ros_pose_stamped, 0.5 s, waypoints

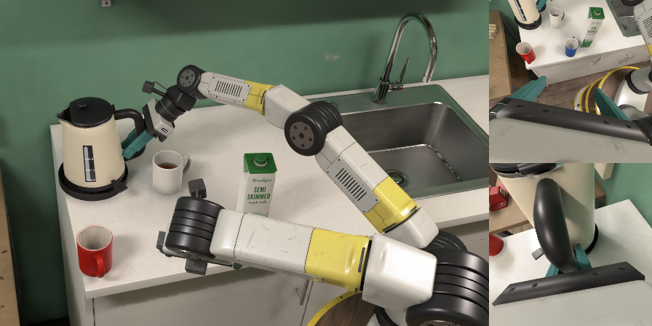R 899 -219 1002, 50 44 -75, 66 -75 -1, 23. L 467 199 1248, 17 -53 -83, -95 -31 0, 110. Camera 151 921 2140, 26 -72 -65, -90 -43 11
right_pose: {position: {x: 0.8988, y: -0.2195, z: 1.0024}, orientation: {x: -0.876, y: -0.327, z: -0.330, w: 0.127}}
right_gripper: {position: 0.0230}
left_pose: {position: {x: 0.4668, y: 0.1991, z: 1.2484}, orientation: {x: 0.773, y: -0.564, z: 0.235, w: 0.169}}
left_gripper: {position: 0.1100}

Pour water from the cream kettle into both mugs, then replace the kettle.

right_pose: {position: {x: 0.9005, y: -0.2197, z: 1.0378}, orientation: {x: -0.869, y: -0.325, z: -0.350, w: 0.132}}
right_gripper: {position: 0.0002}
left_pose: {position: {x: 0.4665, y: 0.1993, z: 1.2485}, orientation: {x: 0.773, y: -0.564, z: 0.235, w: 0.169}}
